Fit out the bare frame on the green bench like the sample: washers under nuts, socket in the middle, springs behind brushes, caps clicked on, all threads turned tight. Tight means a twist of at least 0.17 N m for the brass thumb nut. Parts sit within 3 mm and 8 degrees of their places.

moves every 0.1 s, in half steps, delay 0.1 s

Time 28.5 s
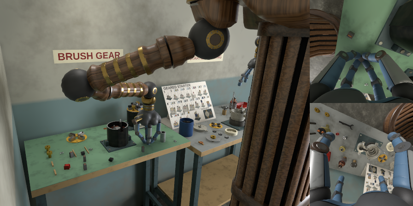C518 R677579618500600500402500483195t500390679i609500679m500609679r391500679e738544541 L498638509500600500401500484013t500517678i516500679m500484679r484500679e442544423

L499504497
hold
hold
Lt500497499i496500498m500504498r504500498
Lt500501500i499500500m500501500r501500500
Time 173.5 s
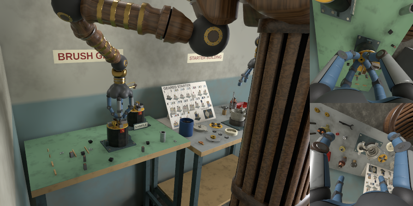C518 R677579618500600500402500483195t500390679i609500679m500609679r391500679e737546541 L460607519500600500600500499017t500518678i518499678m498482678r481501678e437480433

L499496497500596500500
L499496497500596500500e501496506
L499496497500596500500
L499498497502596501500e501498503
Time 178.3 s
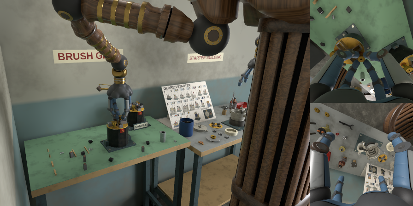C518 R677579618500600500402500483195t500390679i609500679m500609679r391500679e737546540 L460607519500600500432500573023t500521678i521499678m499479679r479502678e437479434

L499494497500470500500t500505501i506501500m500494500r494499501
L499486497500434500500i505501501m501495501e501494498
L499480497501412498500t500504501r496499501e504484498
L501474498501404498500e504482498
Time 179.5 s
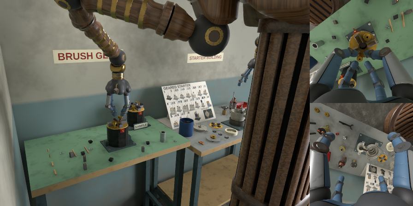C518 R677579618500600500402500483195t500390679i609500679m500609679r391500679e737546541 L459600513500600501443500418036t500528679i527499679m500473679r472500679e439471429

L492500463498404499500e501494477
L494500462500406500500e497518459
L494500462500404500500e494528448
L492500463500402500500e498518457
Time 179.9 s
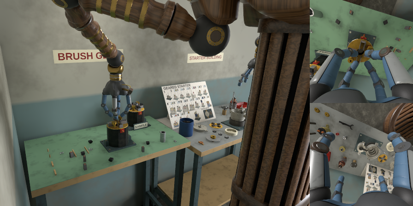C518 R677579618500600500402500483195t500390679i609500679m500609679r391500679e737546541 L457600505500600500513500401036t500528679i527499679m500473679r472500679e439471422

L494500467500402500500e500506471
L496500471500402500500e497524462
L496500478501402498500e497540459
L496502485501404498500
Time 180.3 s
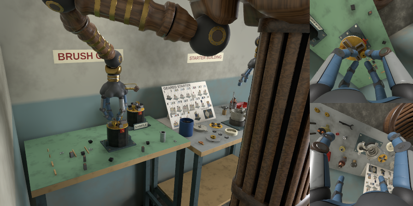C518 R677579618500600500402500483195t500390679i609500679m500609679r391500679e737546541 L456600499500600500577500436036t500528679i527499679m500473679r472500679e438474412

L497504491500406500500
L501510496500406500500e497514498
L501516498500406500500e495520504
L501518498500406500500e495522504
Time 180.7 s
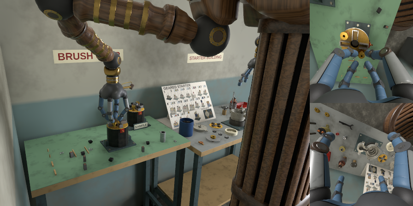C518 R677579618500600500402500483195t500390679i609500679m500609679r391500679e737546541 L455602498500600500600500502036t500528679i527499679m500473679r472500679e438480408

L499520497500406500500e496524499
L499516497500406500500e496524495
L499510497500406500500e497522498
L501506498500428500500e497516498
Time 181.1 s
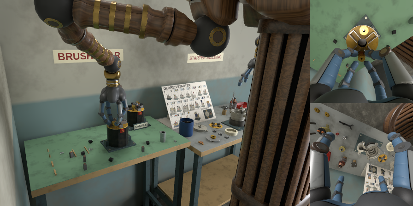C518 R677579618500600500402500483195t500390679i609500679m500609679r391500679e737546541 L455606498500600500574500567036t500528679i527499679m500473679r472500679e437485408

L501504498502466501500
hold
L501498496500500500500
hold
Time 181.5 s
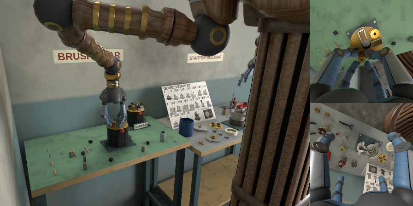C518 R677579618500600500402500483195t500390679i609500679m500609679r391500679e737546541 L455606498500600501555500583036t500528679i527499679m500473679r472500679e437487407

hold
L501500498t500495500i495501500m500505500r504500500
hold
Lt500494500m500506500r505500500
Lt500494500i495500500m500506500r505500500
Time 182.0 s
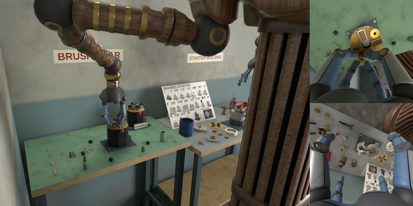C518 R677579618500600500402500483195t500390679i609500679m500609679r391500679e737546541 L455606498500600500556500583029t500524679i524500679m500476679r474500679e437487407

Lt500495500i495500500m500506500r505500500
Lt500494500i495500500m500506500r505500500
Lt500500499i497500500m500501499r505500500
Lt500490494i486500492m500516491r513500493
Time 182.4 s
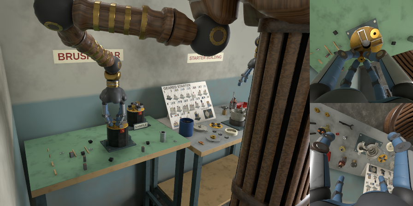C518 R677579618500600500402500483195t500390679i609500679m500609679r391500679e737546541 L455606498500600500556500583021t500520680i520500680m500480680r479500679e437487407

Lt500480488i473500483m500529481r526500483
Lt500473483i464500473m500538473r535500474
L499498497500522500500
L499498497500560500500i466499475e500488507
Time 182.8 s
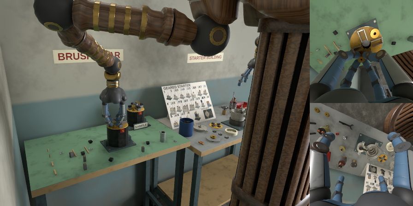C518 R677579618500600500402500483195t500390679i609500679m500609679r391500679e737546541 L455607498500600500556500583017t500518679i518501678m500481679r481500678e437487407

L499498497500588500500
L499496497500596500500e500484510
L499496497500596500500
L499498497502596501500e501486513
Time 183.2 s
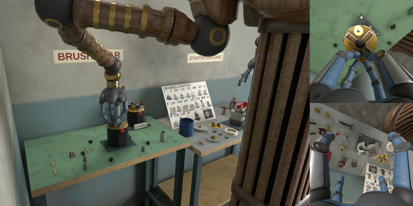C518 R677579618500600500402500483195t500390679i609500679m500609679r391500679e737546541 L455607498500600500592500540017t500518678i518501678m500481679r481500678e437485408

L499498497502596501500
L499498497500596500500e500488510
L498496499500596500500
L498498499500596500500e501488513
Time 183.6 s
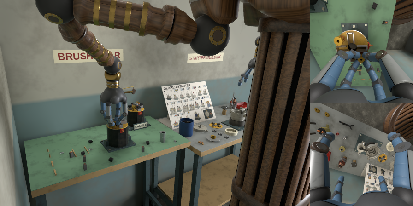C518 R677579618500600500402500483195t500390679i609500679m500609679r391500679e737546541 L456607497500600501595500469017t500518678i518501678m500481679r481500678e437482410

L498498499500596500500
L498496499500598500500e500488510
L498498499502598501500
L498498499502596501500e502486508
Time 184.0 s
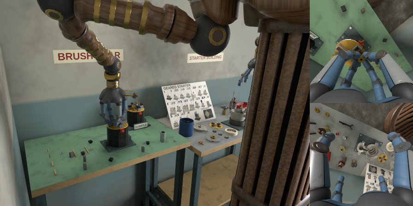C518 R677579618500600500402500483195t500390679i609500679m500609679r391500679e737546541 L456607497501600500550500413017t500518678i518501678m500481679r481500678e437479411

L498496499499596502500
L498498499499596502500e501488513
L498498499502596501500
L498496499502596501500e501490506
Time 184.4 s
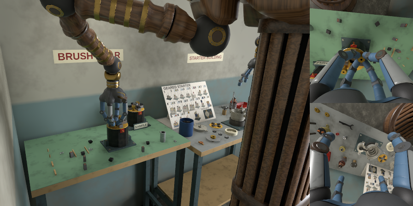C518 R677579618500600500402500483195t500390679i609500679m500609679r391500679e737546541 L455607497500600500479500402017t500518678i518501678m500481679r481500678e438477413

L498498499500596500500
L500498500500596500500e500492510
L500496500502596501500
L500498500502598501500e502490508
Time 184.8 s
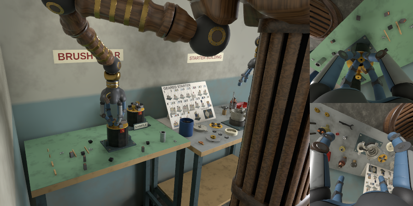C518 R677579618500600500402500483195t500390679i609500679m500609679r391500679e737546541 L455607497500600500419500441017t500518678i518500678m499481679r481500678e438475414

L500498500500598500500
L500496500500578500500i467504476m506536474r533495476
L502496501502540501500t500476484i468507477m509536474r534493476
Li468510477m511536474r532491477
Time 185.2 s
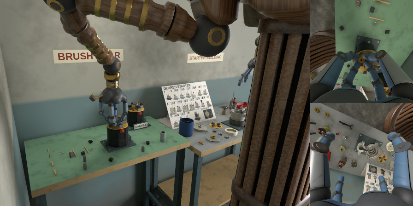C518 R677579618500600500402500483195t500390679i609500679m500609679r391500679e737546541 L455607497500600500400500505016t500517678i517494677m493482679r482505677e438474415

Li467512476m512536474r531489477
Li467513476r531488477
L501496498500512500500i467514476m513536474r531487477e497510493
L501496498500536500500e495526482
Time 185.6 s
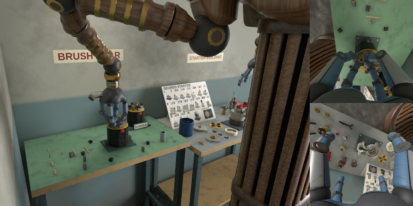C518 R677579618500600500402500483195t500390679i609500679m500609679r391500679e737546541 L455607497500600500400500509016t500517678i517493677m494482678r483505677e438474415

L501496498500554500500i467515476m514536474r531486477
L501496498500560500500i466516475r531485477
L501496498502550501500
L501496498502526501500t499476484i466517475m515536474r531484478
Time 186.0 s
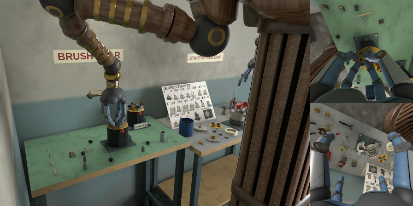C518 R677578618500600500402500483195t500390679i609500679m500609679r391500679e737546541 L455607498500600500409500542016t500517678i517494678m495482678r483505677e438478413

hold
Lt499476484i466519475r530483478
hold
Lt499475484i465519474m515536474r530483478
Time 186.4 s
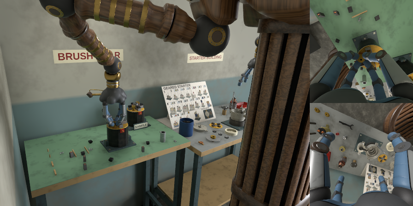C518 R677579618500600500402500483195t500390679i609500679m500609679r391500679e737546541 L455607498500600500415500552016t500517678i518495678m496482679r483503677e438478413

L499496497500504500500
L498498496500526500500t499474483m514535474r528494480
L497498501500548500500t499473482i464513473m507533476r515508491e499492504
L508498503501540498500t500476484i473490481m485520486r510515494
